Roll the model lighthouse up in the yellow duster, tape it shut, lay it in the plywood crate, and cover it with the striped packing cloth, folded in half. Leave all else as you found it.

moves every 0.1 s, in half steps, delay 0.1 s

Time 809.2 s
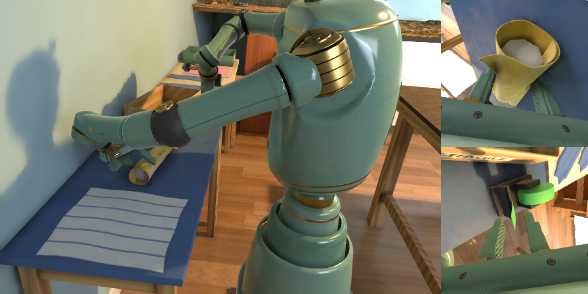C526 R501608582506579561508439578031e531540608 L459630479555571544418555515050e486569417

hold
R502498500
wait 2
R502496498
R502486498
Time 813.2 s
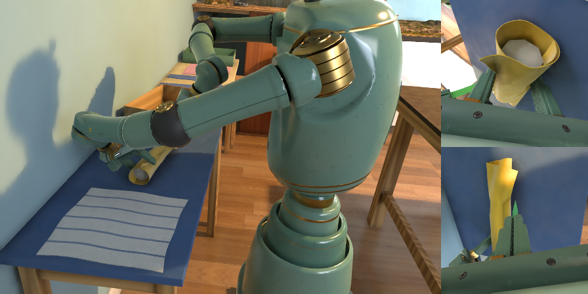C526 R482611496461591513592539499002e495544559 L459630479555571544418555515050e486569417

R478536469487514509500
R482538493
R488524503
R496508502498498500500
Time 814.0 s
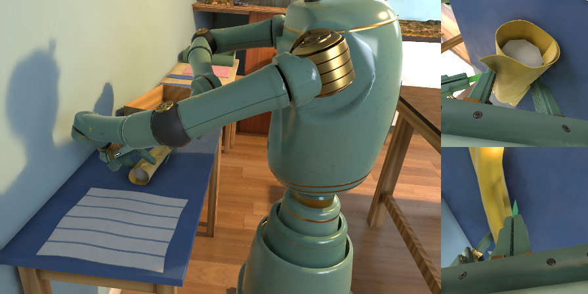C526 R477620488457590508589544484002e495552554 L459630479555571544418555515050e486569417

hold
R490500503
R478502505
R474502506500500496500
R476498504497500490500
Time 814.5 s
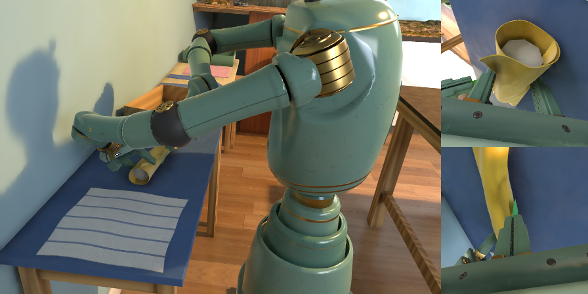C526 R474620489457590508589543484002e496553555 L459630480555571544418555515050e486569417

R476496504497502486500
R474498506497502482500
R474498506495500478500
R476500506495500478500
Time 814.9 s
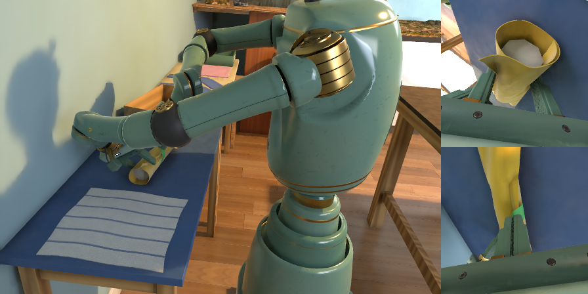C526 R469620490466594506592534483002e496552557 L459630480555571544418555515050e486569417

R478504503497500480500
R480506503497500480500
R482510503497500486500
R484514503497500492500
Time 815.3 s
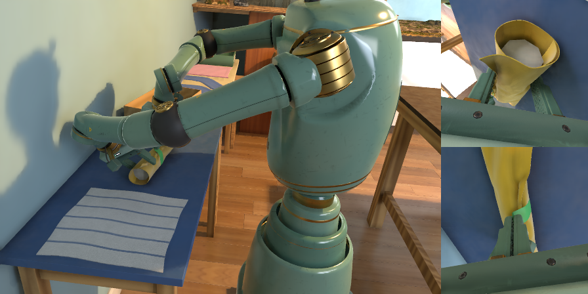C526 R463621491483599503597517482002e496553557 L459630479555571544418555515050e486569417

R490514503500500500500
R494512502500500506500
R498508502
R498504502 L502498500500500500500
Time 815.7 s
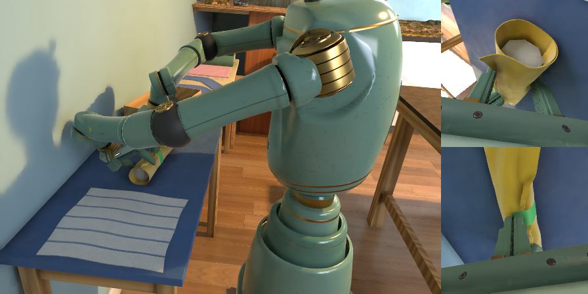C526 R461624491483599503597517482002e496555556 L459630479555571544417554515050e486569417

R494504502
R490504503502500500515 L502498500
R490502503502500500509
R492502503500500500506
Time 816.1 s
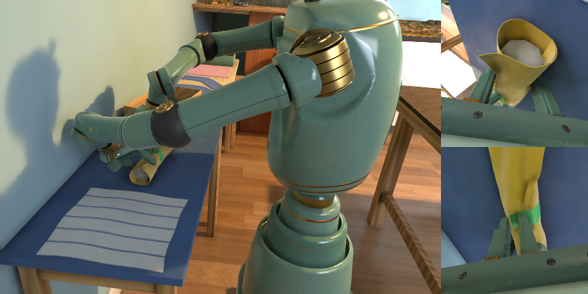C526 R459624491483599503597517483016e496555556 L459630479555571544417554515050e486569416

R490502503
R492502503500500500513
R496502500
R500504500
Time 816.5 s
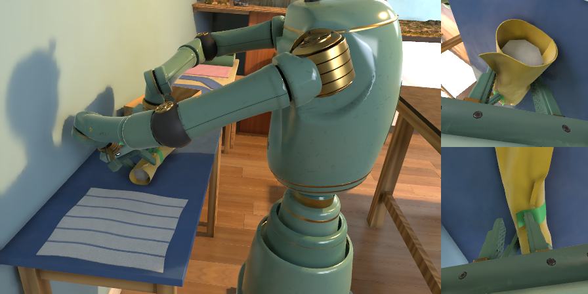C526 R457623492483599503597517483030e496555555 L459630479555571544417554515050e486569416

R496504502499502490500
R492506503497502478500
R490506501494500476500
R490504501495500478500
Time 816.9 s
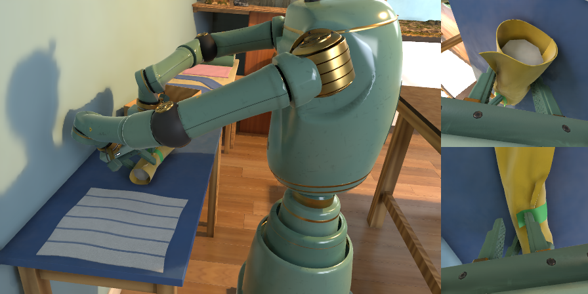C526 R456624492494600501598506482030e496556553 L459630480555571544417554515050e486569417

R490506503497500480500
R488506503497500482500
R488506501497500484500
R490508503499500486500
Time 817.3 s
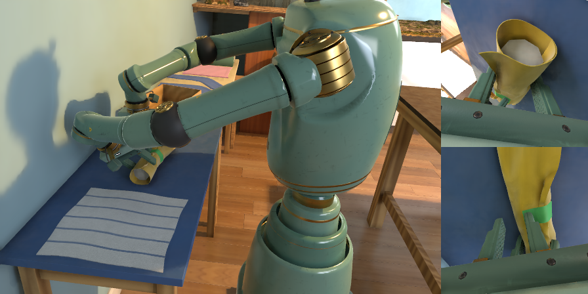C526 R453626493509600498598491482030e496557548 L459630480555571544418554515050e486569417

R490510501499500488500
R492510501497500488500
R496506500
hold
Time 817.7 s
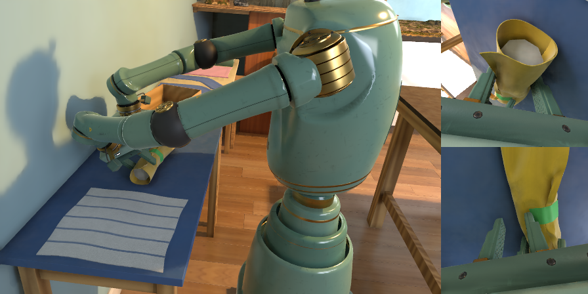C526 R451628493519598497597481482030e496558540 L459630479555571544418555515050e486569417

hold
hold
hold
hold
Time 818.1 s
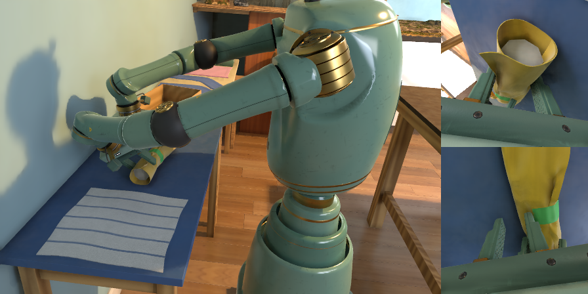C526 R451628493519598496597481483030e496558540 L459630479555571544418554515050e486569417

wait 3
R500496500
R498480502
R496464500500500502515
R508464497502500506500
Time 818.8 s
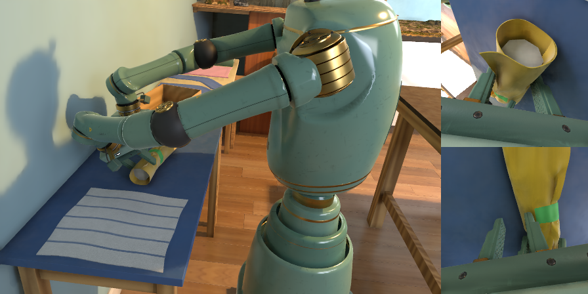C526 R451628493519598497597481482030e496558540 L459630479555571544418555515050e486569417

R524476496503500512533
R536488496503500518500
R544498493503500518512
R542512493503500516500
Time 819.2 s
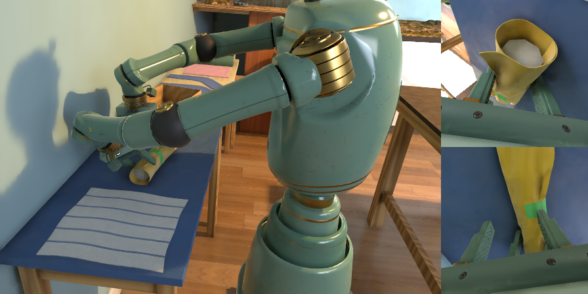C526 R455621492510600498598490482064e495555549 L459630479555571544418555515050e486569417

R532524494503500514500
R518536497
R506542500
R502542500
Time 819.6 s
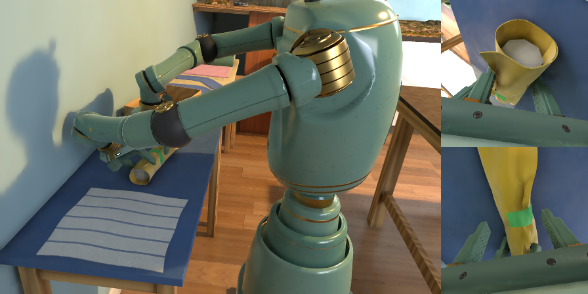C526 R461625491500600500598500482076e496557553 L459630479555571544418555515050e486569417

R502538500
R502522500
hold
hold
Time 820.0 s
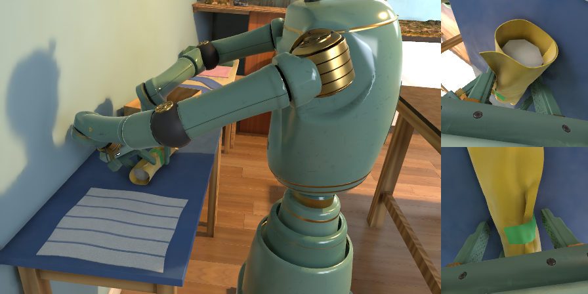C526 R461634491500600500598500482076e498562552 L459630479555571544418555515050e486569417

R502498500500500500475
hold
R500500500
R500500500500500502497
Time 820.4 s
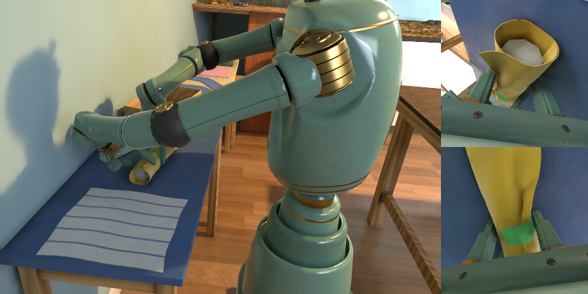C526 R462634491500600500598500482052e498562552 L459630479555571544417554515050e486569417

hold
R500498500
R500498500500500500500
R500498500500500500490
R500498500500500500490
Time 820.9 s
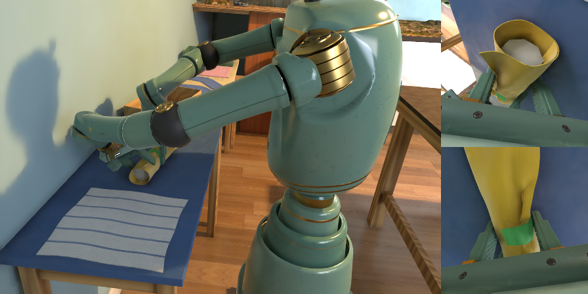C526 R462634491500600500598500482049e498562552 L459630479555571544417554515050e486569416

R500498500500500500490
hold
L506498500
L510494499
L510494499500502500515
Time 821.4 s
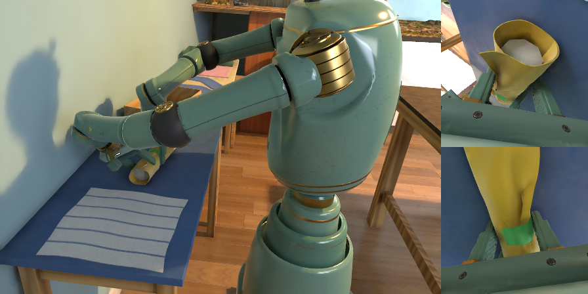C526 R462634491500600500598500482048e498562552 L459630479555571544417554515049e486569416

R498498500
hold
hold
L494488492
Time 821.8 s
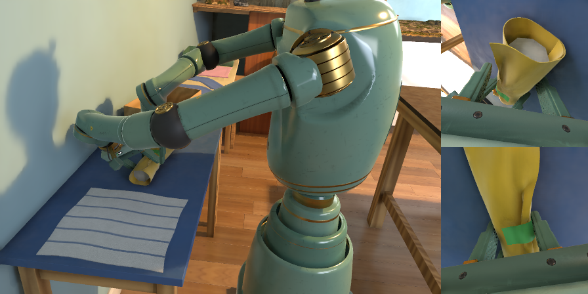C526 R461634491500600500598500482047e498562552 L460629479555572543417554515065e486568415

L479470481
L470456468
L469448456e495480480
R500492500 L477452447e500490470
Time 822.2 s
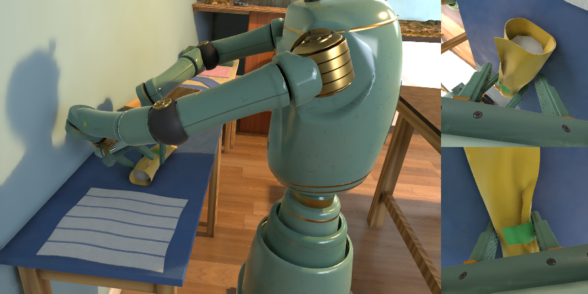C526 R461634491500600500598500482047e498562552 L456624476555571543417554515064e485565414

R500480500 L486460443e502492462
R502470498 L495474456e502490470
R502468500 L499488480
R502474502
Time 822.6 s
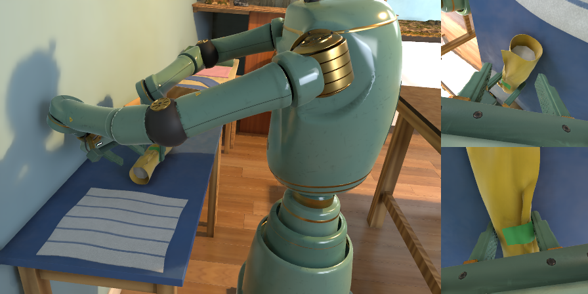C526 R461630491500600500598500482047e497560552 L452615465555572544417554515064e485563406

L502500502
hold
hold
hold
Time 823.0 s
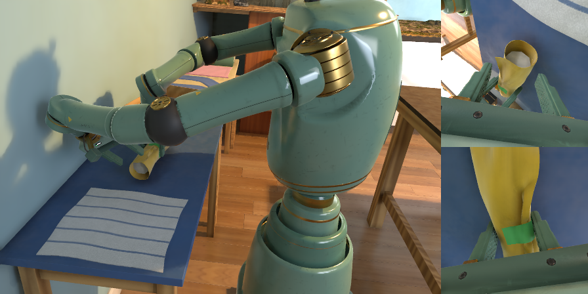C526 R461627491500600500598500482047e497558553 L452615464555571543417554515064e485563406

hold
R500468500 L496502494498502506497
R500436502 L489506487497504512495
R501418522 L487508483495506516500
R503416544500502500500 L487508483495506516497
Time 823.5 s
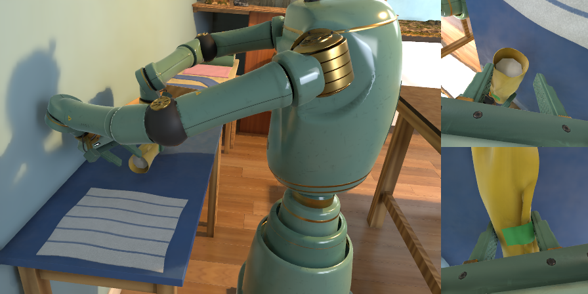C526 R461621491500600500598500482047e496554554 L451616463552574542415551516059e485563406

R500428570 L485508483493506516500
R502446588500504498500 L485510483493508516497
R500462600500504498500 L485510481493508518500
R501472604500504498500 L485510481493508518497
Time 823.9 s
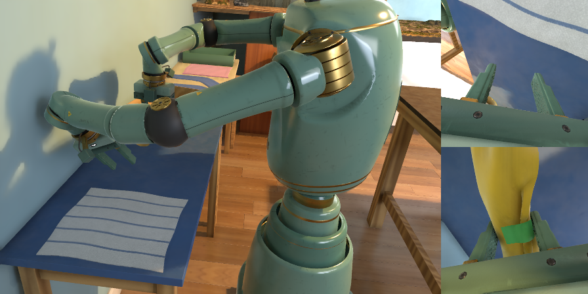C526 R461606505499600500598501480047e498545568 L448618459545582536411541519054e485562404

R501482606500504500500 L485510479491510519500
R501490606500504500500 L483510479491510519497
R501496606500504498500 L483510479491508519500
R501498608500504498500 L483510479491508519497
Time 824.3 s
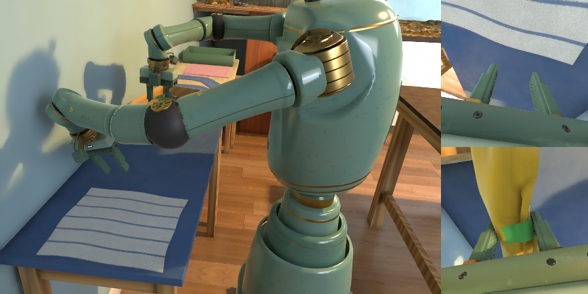C526 R461602528499600500597500478047e506542585 L444621455535589528407529523048e486562402

R501498606500504500500 L483510479491510517500
R501498604502504500500 L483508479491510517500
R501498604502504500500 L483508481491510517500
R501500606500504500500 L483510479489510517494
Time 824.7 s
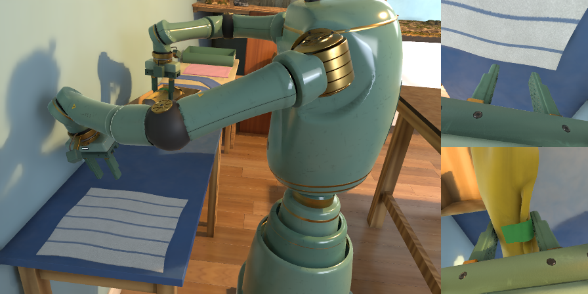C526 R460602551500600500597500475047e517543597 L440623450525595520406519528045e486562400

R501504604500504500500 L485508479489510517500
R501510604500504500500 L485508479491510517500
R501518604500504500500 L483508479491510517500
R500526598500504500500 L485508481491508515496
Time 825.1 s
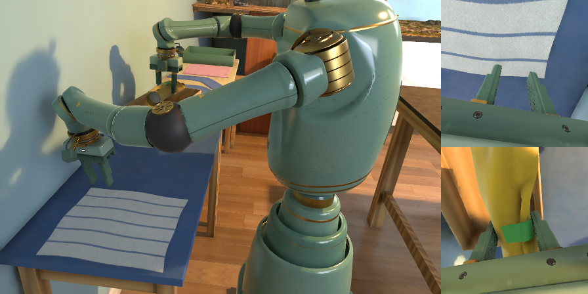C526 R460603575500600499596500472047e526544605 L436625446514598511407509534039e487562398

R501542582 L485506483491508513500
R500560560502502502500 L487504485491508511500
R500574536502502502500 L487504485491508511500
R501578514 L489504487493506510500
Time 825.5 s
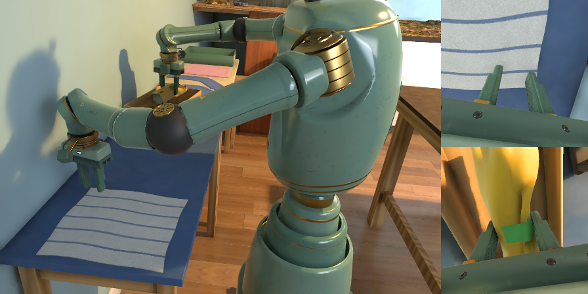C526 R460613593500600500595500470047e530548607 L433627442505600504408503540035e488563397

R500570500 L494504492494504506500
R500556496 L498500496498502502503
R500542498e494512492
R500528498 L502498500500500502495
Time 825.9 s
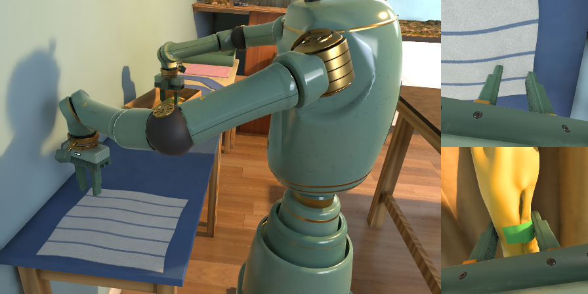C526 R460628595500600500595500469047e529555605 L431628440500600500410500543038e488563397

R502514498
hold
hold
hold
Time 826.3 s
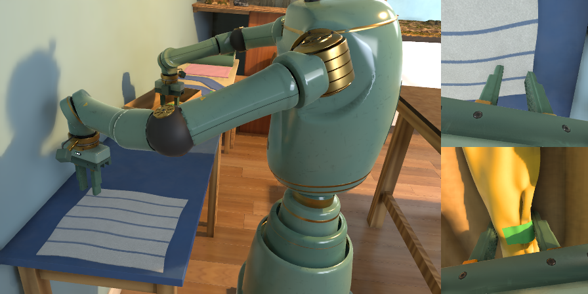C526 R460633595500600500595500470047e529556604 L431628440499600500410500543033e488563396

hold
hold
hold
R500498500500500500526
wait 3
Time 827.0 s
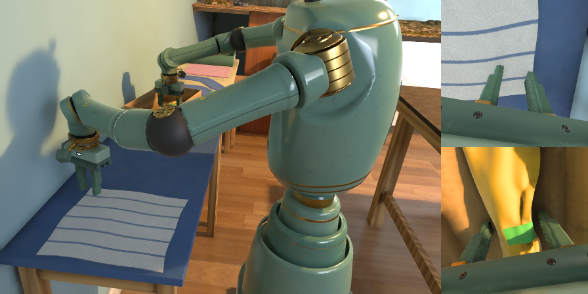C526 R460632595500600500595500470073e529556604 L431628440499600500410500543033e488563396

R502484498
R502454498
R500424496
R499406488
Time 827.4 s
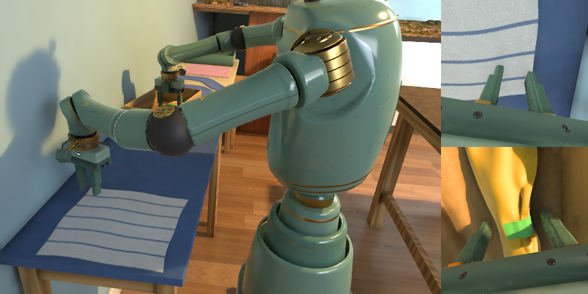C526 R460630595500600500595500469073e530554605 L431628440500600500410500543033e488563396

R500414466500502498495
R496440432
R494466406500502500492
R493486394500504500500
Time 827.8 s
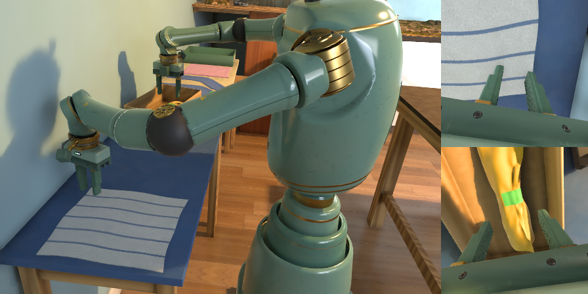C526 R459611587500600500595500469068e529547606 L431628440499600500410500543033e488563396

R493496394500504500495
R493500394500504500500
R493500394500504500496e451496459
R493498394e451494455
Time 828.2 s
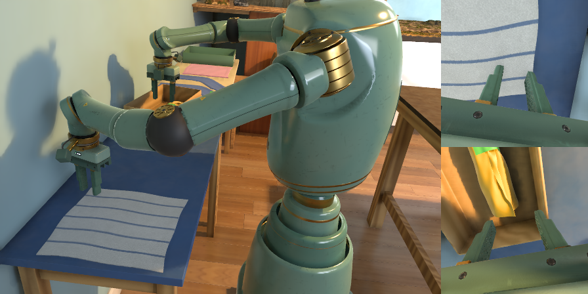C526 R458610564500600501594501466058e520547600 L431628440499600500410500543033e488563396

R493498394498504500496
R493500394
R493498394500504500495
R493498394
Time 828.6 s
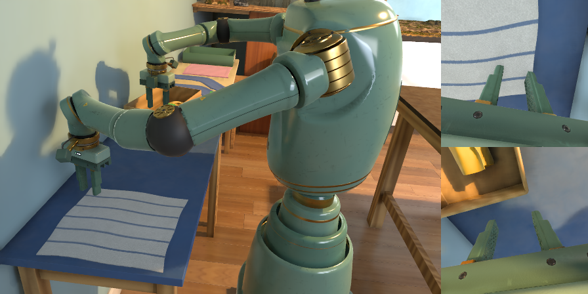C526 R457610543500600500593500463050e510546589 L431628440499600500410500543033e488563396

R493504392500504502496
R493510394
R494522398498504502496
R494536402
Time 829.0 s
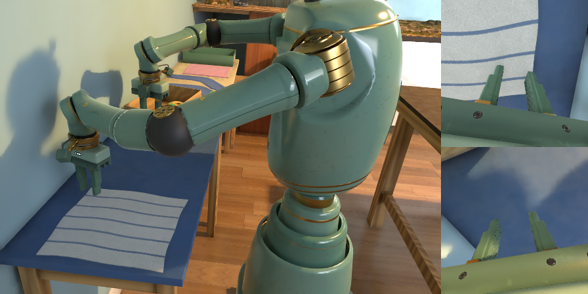C526 R455610520500600501592500461042e500547573 L431628440499600500410500543033e488563396

R494548406500502500497
R494556410500502500500
R495556422498504502500
R496546440
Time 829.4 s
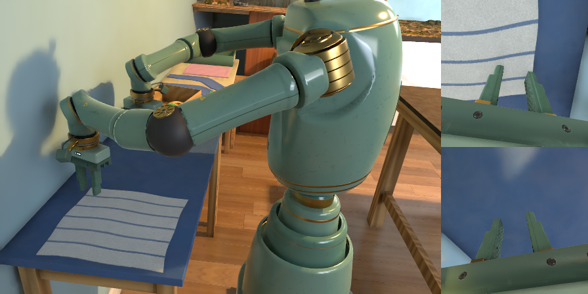C526 R454621496501600501591499459035e495553554 L431628440499600500410500543033e488563396

R498530462
R499512484500500502500
R500502498500500502503
hold
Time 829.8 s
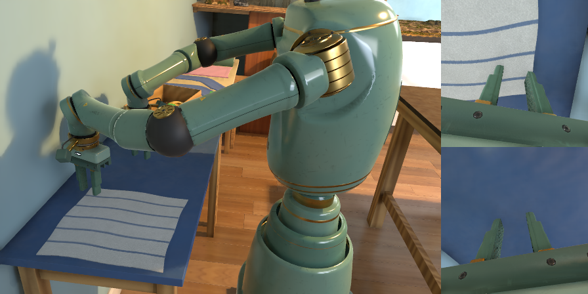C526 R453628487500600500590500457035e496558544 L431628440499600500410500543033e488563396

R500500502500500500495
hold
hold
hold
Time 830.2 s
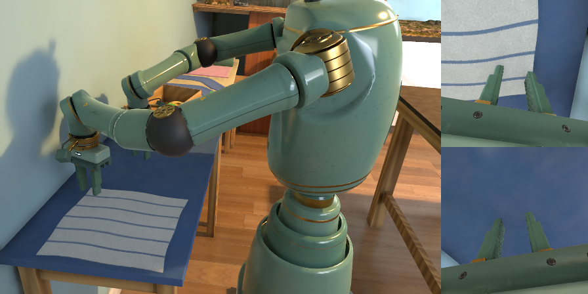C526 R453628487500600500590500457033e496558544 L431628440499600500410500543033e488563396

hold
hold
R502498502
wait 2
R500498500
hold
B500500501
